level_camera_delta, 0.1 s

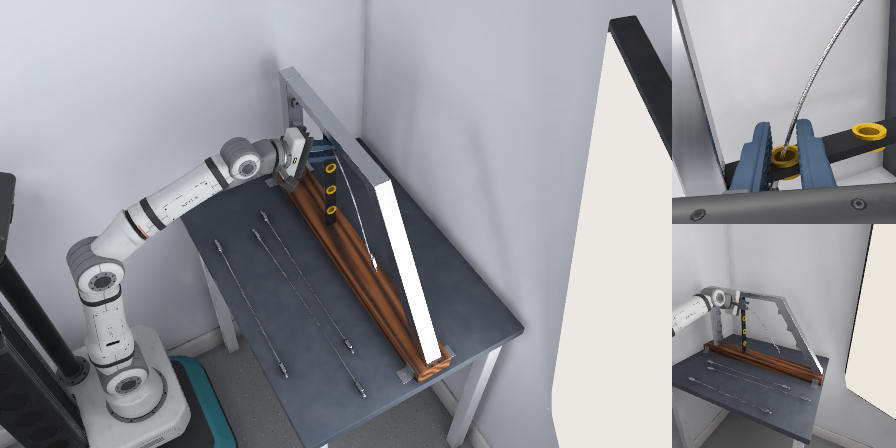R -16 993 1036, 84 31 44, -29 95 -12, 18. Base. Camera 1322, 0 77 64, 100 1 0

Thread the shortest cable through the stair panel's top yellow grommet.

R500500500500500500504 B500500500
